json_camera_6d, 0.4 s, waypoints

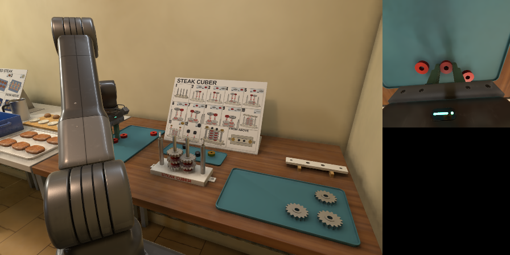R -347 51 1030, 1 93 36, -39 34 -86, 30. Base. Camera 443, -1 -93 -37
{"arm": {"position": [-0.347, 0.051, 1.030], "rotation": [0.921, 0.134, -0.365, -0.389, 0.336, -0.858], "gripper": 0.030}, "base": [0.000, 0.000, 0.000]}

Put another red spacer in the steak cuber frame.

{"arm": {"position": [-0.337, 0.017, 1.006], "rotation": [0.919, 0.140, -0.368, -0.394, 0.345, -0.852], "gripper": 0.020}, "base": [0.000, 0.000, 0.001]}
